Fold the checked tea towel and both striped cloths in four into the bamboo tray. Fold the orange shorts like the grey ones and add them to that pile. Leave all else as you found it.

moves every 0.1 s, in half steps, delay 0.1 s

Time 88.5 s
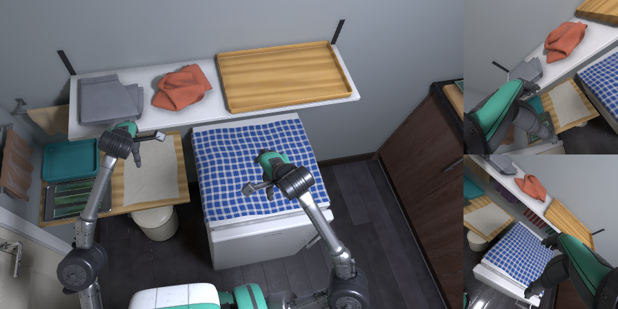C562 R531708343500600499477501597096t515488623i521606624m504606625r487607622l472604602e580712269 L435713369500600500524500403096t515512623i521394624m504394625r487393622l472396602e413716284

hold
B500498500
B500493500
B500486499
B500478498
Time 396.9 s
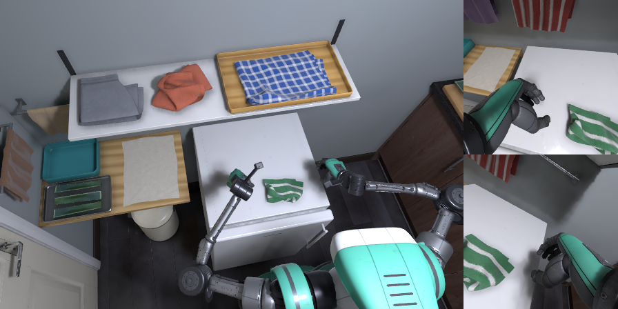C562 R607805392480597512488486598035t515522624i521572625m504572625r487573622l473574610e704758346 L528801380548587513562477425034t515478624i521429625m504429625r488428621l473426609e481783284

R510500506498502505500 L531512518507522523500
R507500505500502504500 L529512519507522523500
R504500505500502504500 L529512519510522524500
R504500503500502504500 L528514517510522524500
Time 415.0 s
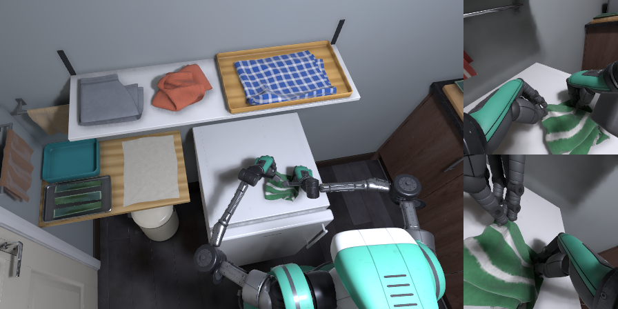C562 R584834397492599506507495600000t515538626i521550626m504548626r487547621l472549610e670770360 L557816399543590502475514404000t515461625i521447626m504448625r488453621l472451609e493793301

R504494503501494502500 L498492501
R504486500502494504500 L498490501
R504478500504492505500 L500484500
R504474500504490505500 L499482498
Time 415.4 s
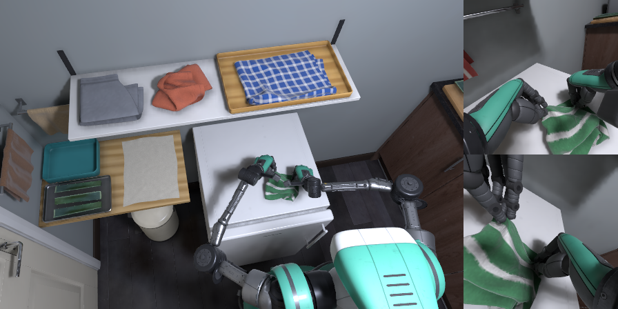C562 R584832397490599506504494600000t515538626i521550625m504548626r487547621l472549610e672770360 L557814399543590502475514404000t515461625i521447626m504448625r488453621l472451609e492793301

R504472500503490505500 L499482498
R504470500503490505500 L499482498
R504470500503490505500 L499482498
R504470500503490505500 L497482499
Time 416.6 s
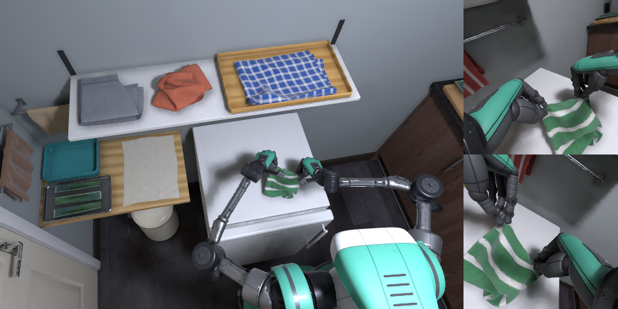C562 R586813397481598510485487598000t515538626i521550625m504548626r487547621l472549610e685763357 L556802398537593505476515404000t515461625i521447626m504448625r488453621l472451609e491788303

R504462498504492503500 L500478496505498506500
R503462501503492501500e511480495 L500478496505498506500
R503458501503492501500e511478495 L500476496504498509500
R503458501503492501500e513480494 L500476496504500509500
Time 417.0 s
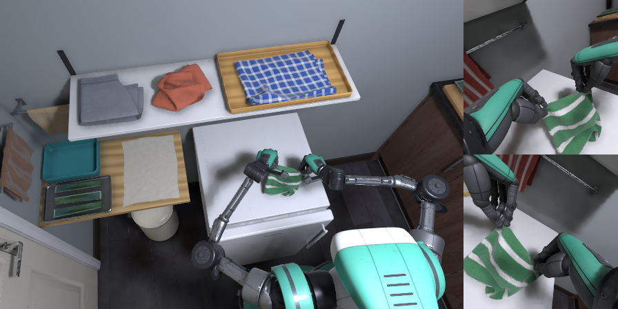C562 R587805397479597512479484597000t515538626i521550625m504548626r487547621l472549610e687760356 L556798398532594509475518405000t516461625i521447626m504448625r488453621l472451609e491786303

R504458498503492501500 L501476497503500507500
R502458499503492501500 L501474497503498507500
R502462499503492501500 L502478495503498507500
R502468499503494501500 L500482496503500505500
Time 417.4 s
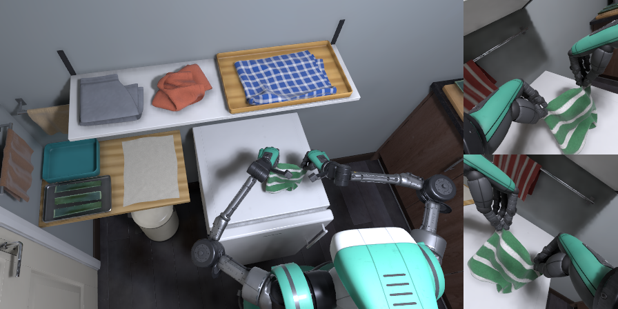C562 R587796397478597512474482595000t515538626i521550625m504548626r487547621l472549610e690756355 L556793397526596512475519405000t516461625i521447626m504448625r488453621l472451609e491784305

R502476499503496501500 L499486498502500504500
R502482499 L500490500
L502494499501500502500
hold
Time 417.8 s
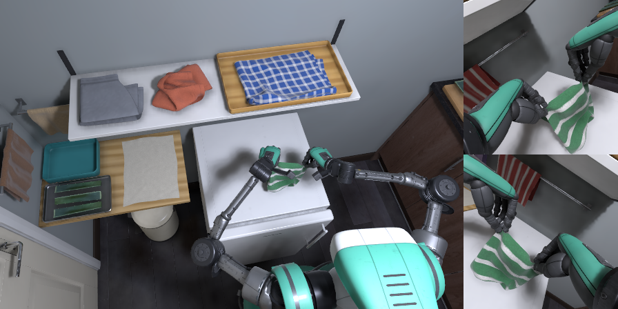C562 R588791398477596513471480594000t515538626i521550625m504548626r487547621l472549610e691754354 L556790397523596513475519405000t516461625i521447626m504448625r488453621l472451609e491783306

R500500500
hold
hold
hold
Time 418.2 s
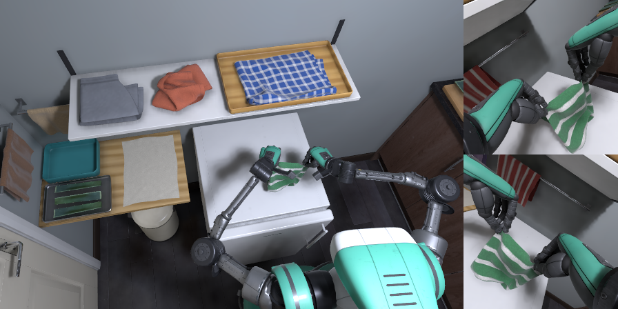C562 R588791398477596513471480594000t515538626i521550625m504548626r487547621l472549610e691754354 L556790397523596514475519405000t516461625i521447626m504448625r488453621l472451609e491783306

hold
hold
hold
hold
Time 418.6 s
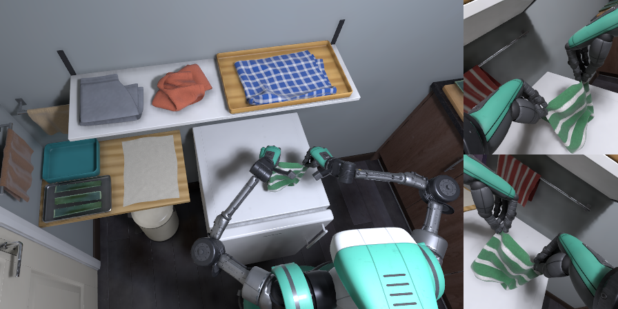C562 R588791398477596513471480594000t515538626i521550625m504548626r487547621l472549610e691754354 L556790397523596514475519405000t516461625i521447626m504448625r488453621l472451609e491783306

hold
hold
hold
R502492499502498499500 L501492497503498501500
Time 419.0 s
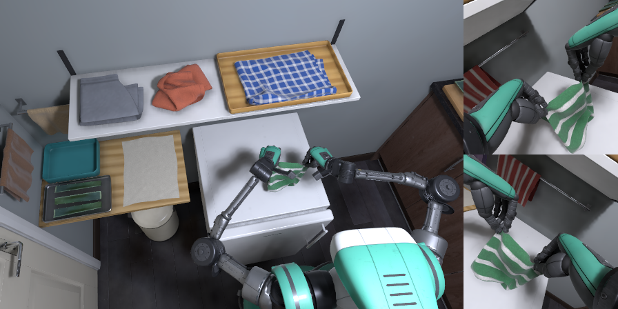C562 R588791398477596513471480594000t515538626i521550625m504548626r487547621l472549610e691754354 L556790397523596514475519405000t516461625i521447626m504448625r488453621l472451609e491783306

R504482498504498500500 L501484497504498500500
R504472500507498501500 L503472496506498499500
R506464499507500501500 L507464497507496501500
R508456498509498500500e507480492 L509456496510496502500e497482504
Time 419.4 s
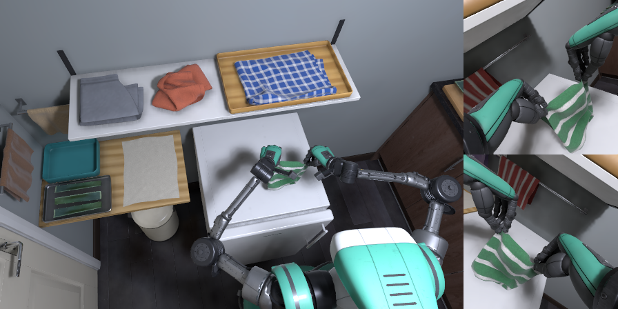C562 R588787398476596516470477592000t515538626i521550625m504548626r487547621l472549610e692754353 L556786396523596517476523406000t516461625i521447626m504448625r488453621l472451609e490782306

R510448497511498499500e511476490 L511450495512496501500
R510444497512498501500e511480490 L508444494513494500500
R509444500512498501500e509482491 L510444493513494500500
R510444502512498501500 L509444496512494501500
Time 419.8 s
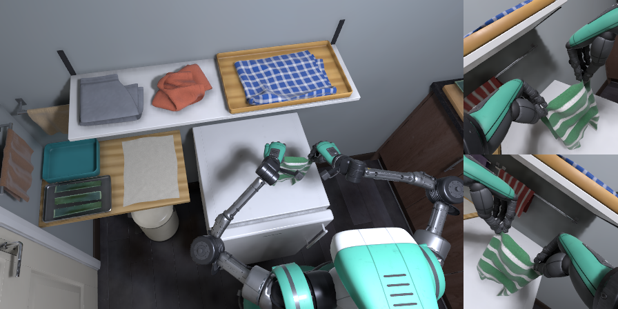C562 R590776398476594523469470590000t515538626i521550625m504548626r487547621l472549610e694749351 L558775396521594526480531407000t516461625i521447626m504448625r488453621l472451609e490778307

R509446500512498501500 L509446496512494501500
R509446500512498501500 L509444496512494501500
R509444500512498501500 L511446495513496500500
R509444500513498500500 L512446497513496500500
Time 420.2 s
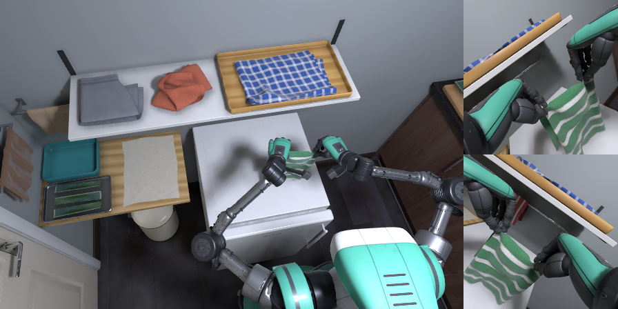C562 R592764398475592531468462587000t515538626i521550625m504548626r487547621l472549610e696746350 L560763395519592535483538409000t516461625i521447626m504448625r488453621l472451609e491775309

R511446499513498500500 L510446497514496502500
R511444499513496500500e510484489 L510444497514496502500
R509444500514496502500e512484488 L510444497514496502500
R509444500514496502500e508486489 L509446496514496502500
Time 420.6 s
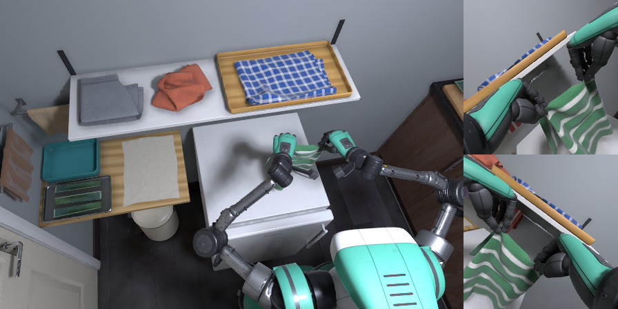C562 R594752399474588539466454582000t515538626i521550625m504548626r487547621l472549610e697744348 L562752395517588545485547413000t516461625i521447626m504449625r488453621l472451609e493772312

R509448500514498502500e511490490 L509448496512498503500
R510444502514498502500 L510446497514498502500
R510444502514496502500 L510446497514496502500
R510446502514496502500 L512448497514496502500
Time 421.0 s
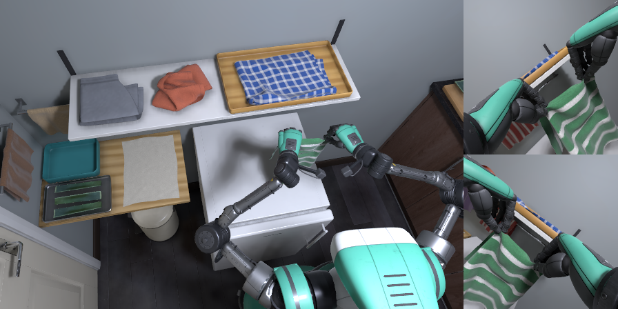C562 R596741399472583547465445576000t515538626i521550625m504548626r487547621l472549610e699741346 L564740395514583554486556418000t516461625i521447626m504449625r488453621l472451609e495767315

R510446502514496502500 L511446499514496502500
R508446503514496502500 L509446500514496502500
R508446503514498502500 L510446497514498502500
R510444502515498504500e506490490 L510446497514498502500
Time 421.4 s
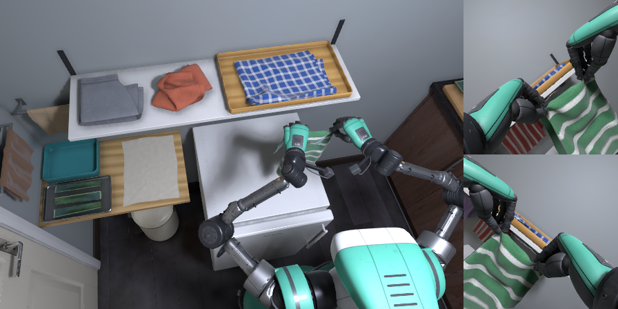C562 R598729400469578555464437569000t515538626i521550625m504548626r487547621l472549610e700739344 L566729395512577562488563424000t516461625i521447626m504449625r488453621l472451609e497763319

R508446503514496502500e506488490 L510446497514496502500e512472512
R508454503512496501500 L508454498512496501500e507472505
R507460501510498502500 L508460498512498501500e506480504
R505472502508498503500 L504472500
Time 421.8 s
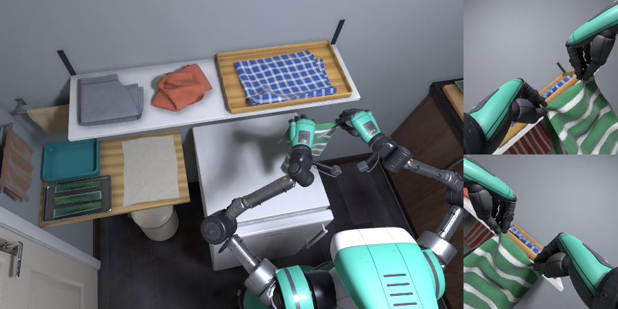C562 R599718401467572561463430562000t515538626i521550625m504548626r487547621l472549610e701737343 L568718395509571569489570429000t515459624i521446626m504450624r488453621l472451609e500758321

R503478501 L504478500504500500500
R501488502503500501500 L502488499504498500500
R500496500 L500496500
L500500500500500500500
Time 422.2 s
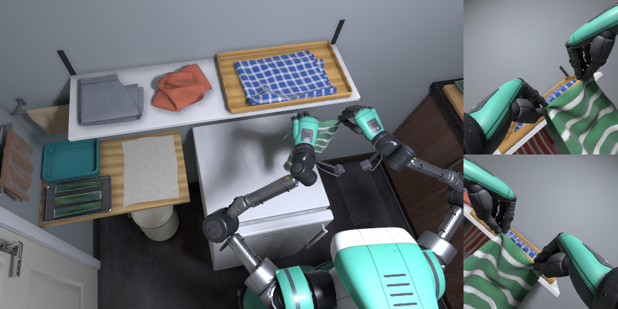C562 R600715401466569563464428559000t515538626i521550625m504548626r487547621l472549610e701737342 L568715395508569572489573432000t514459624i521446626m504450624r488453621l472451609e501756322

L500500500
hold
hold
hold
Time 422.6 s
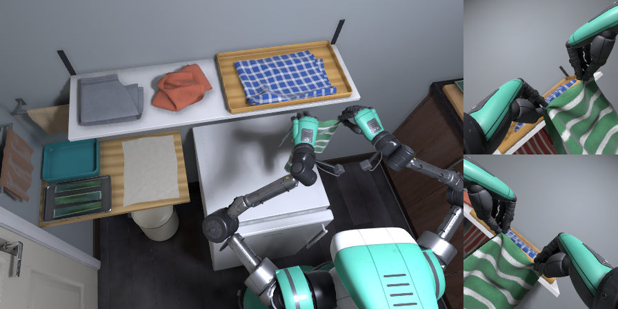C562 R600715401466569563464428559000t515538626i521550625m504548626r487547621l472549610e701737342 L568715395509569572489572432000t514459624i521446626m504450624r488453621l472451609e501756322

L499498498
L497498499
hold
hold
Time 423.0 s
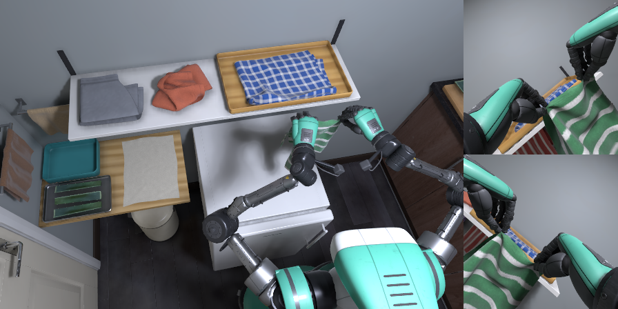C562 R600715401466569563464428559000t515538626i521550625m504548626r487547621l472549610e701737342 L568715395509569572489572432000t514459624i521446626m504450624r488453621l472451609e501756322

hold
hold
hold
hold
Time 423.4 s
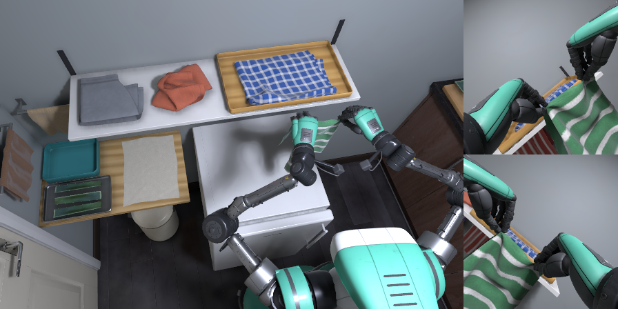C562 R600715401466569563464428559000t515538626i521550625m504548626r487547621l472549610e701737342 L568715395509569572489572432000t514459624i521446626m504450624r488453621l472451609e501756322

hold
hold
hold
hold
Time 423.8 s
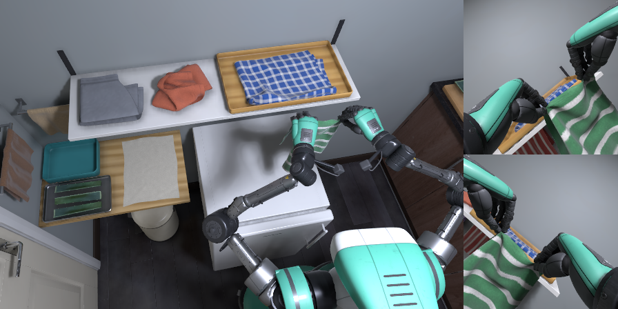C562 R600715401466569563464428559000t515538626i521550625m504548626r487547621l472549610e701737342 L568715395509569572489572432000t514459624i521446626m504450624r488453621l472451609e501756322

hold
hold
hold
hold
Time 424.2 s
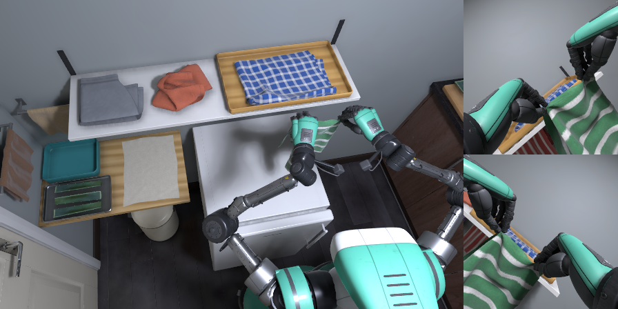C562 R600715401466569563464428559000t515538626i521550625m504548626r487547621l472549610e701737342 L568715395509569572489572432000t514459624i521446626m504450624r488453621l472451609e501756322

hold
hold
hold
hold
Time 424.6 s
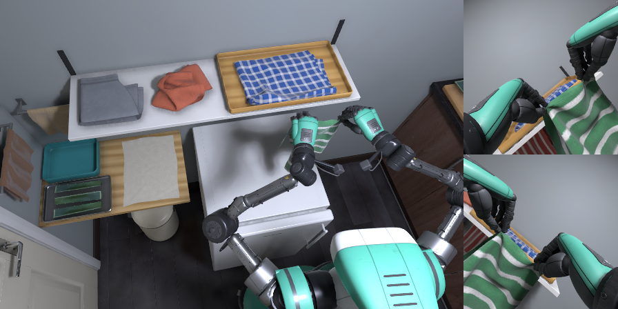C562 R600715401466569563464428559000t515538626i521550625m504548626r487547621l472549610e701737342 L568715395509569572489572432000t514459624i521446626m504450624r488453621l472451609e501756322

hold
hold
hold
hold
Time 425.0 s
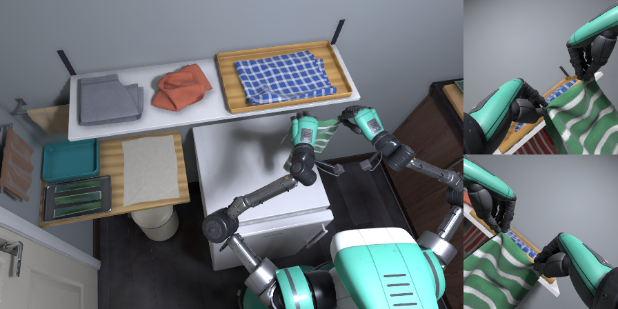C562 R600715401466569563464428559000t515538626i521550625m504548626r487547621l472549610e701737342 L568715395509569572489572432000t514459624i521446626m504450624r488453621l472451609e501756322

hold
hold
hold
hold
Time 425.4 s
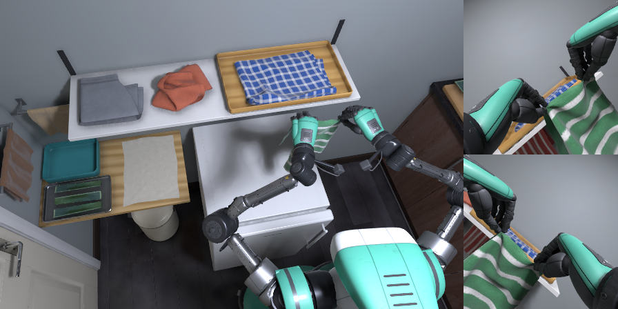C562 R600715401466569563464428559000t515538626i521550625m504548626r487547621l472549610e701737342 L568715395509569572489572432000t514459624i521446626m504450624r488453621l472451609e501756322

hold
hold
hold
hold
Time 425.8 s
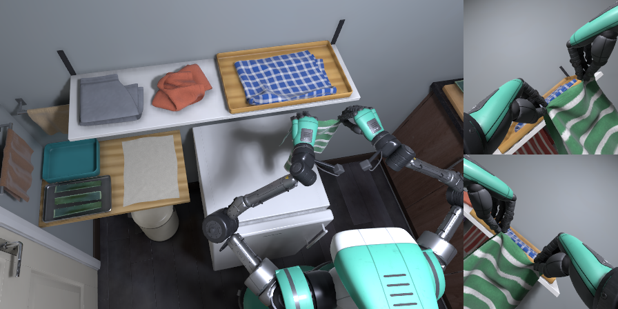C562 R600715401466569563464428559000t515538626i521550625m504548626r487547621l472549610e701737342 L568715395509569572489572432000t514459624i521446626m504450624r488453621l472451609e501756322

hold
hold
hold
hold
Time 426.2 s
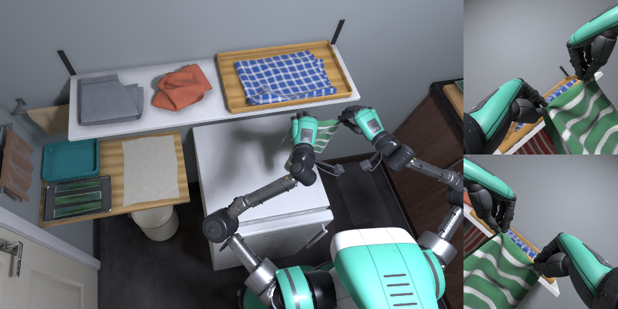C562 R600715401466569563464428559000t515538626i521550625m504548626r487547621l472549610e701737342 L568715395509569572489572432000t514459624i521446626m504450624r488453621l472451609e501756322

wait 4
R501504497 L500506500500502500500
R501512497500502500500 L500512500
R498520496502506499500 L498520501501504502500
R497528495503508501500 L499528503501508502500
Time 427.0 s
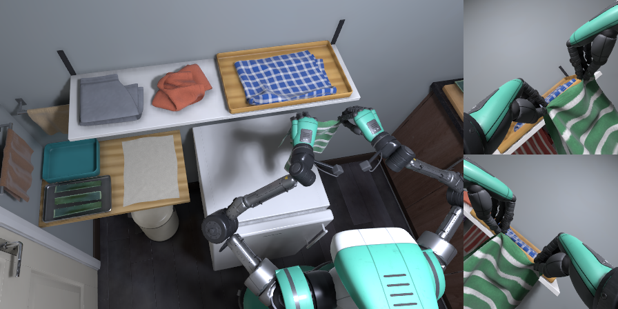C562 R600716401466569564464428559000t515538626i521550625m504548626r487547621l472549610e702737342 L568716395509569572488572432000t514459624i521446626m504450624r488453621l472451609e500757321

R497536493501510502500 L498536505502510499500
R498542492501512502500 L496542506502512499500
R497544493502512499500 L495544507500512500500
R497544493502512499500 L495544507500512500500
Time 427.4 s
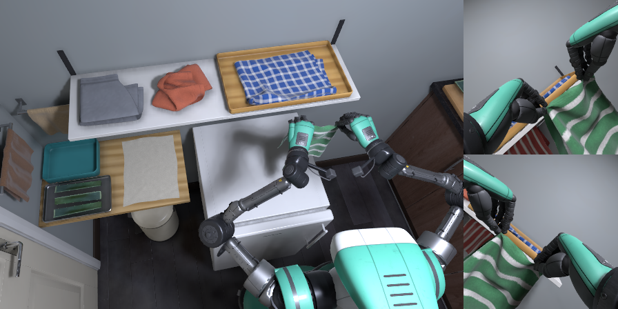C562 R600723400470568567469427561000t515538626i521550625m504548626r487547621l472549610e702739343 L568723396514568572483573434000t514459624i521446626m504450624r488453621l472451609e497763318

R496542491502514499500e494498505 L495544507503514501500
R496544491500514500500 L495546507503514501500
R494542492500514500500 L494544510502516499500
R494544492502516499500 L495544509502516499500
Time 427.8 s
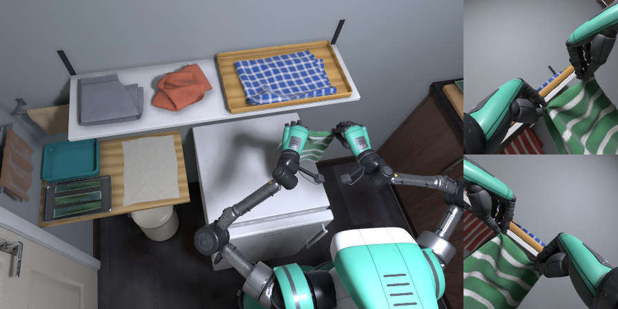C562 R599732399477567570475426563000t515538626i521550625m504548626r487547621l472549610e700740344 L567733398520568571477574437000t514459624i521446626m504450624r488453621l472451609e493770314

R494544492502516499500 L494544512500516500500
R494544492500516500500 L496544511500516500500e484516472
R494542492500516500500 L494544512500516500500
R491542491500516500500 L494544512500516500500
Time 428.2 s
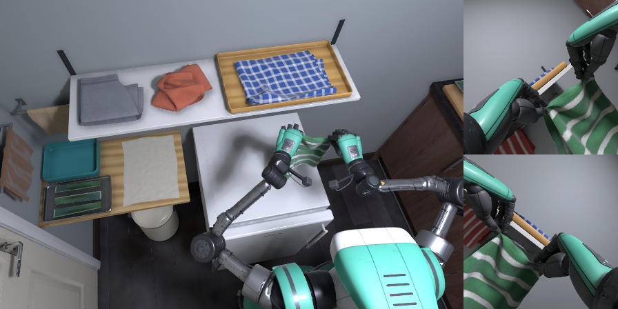C562 R598742397485567573482426565000t515538626i521550625m504548626r487547621l472549610e695741348 L566742400528567569470574440000t514459624i521446627m504450624r488453621l472451609e490775308

R489544492500518500500 L493544512500518500500
R490542494500518500500 L494542514500518500500
R489542496500520500500e454496520 L493542519500520500500
R489540501500520500500e447498519 L497540521500520500500
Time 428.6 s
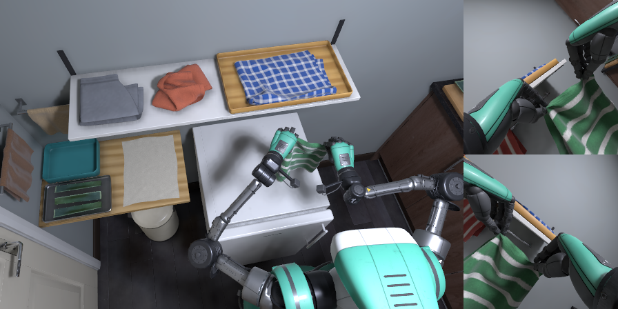C562 R597751395494567574490426566000t515538626i521550625m504548626r487547621l472549610e688742353 L565751403537567565462574444000t514459624i521446627m504450624r488453621l472451609e488778304

R486536502500522500500 L494538525500520500500
R485540505499520498500 L493536528500520500500
R482538509499520498500 L492532529501518497500
R482540513500520500500 L492534529500516500500
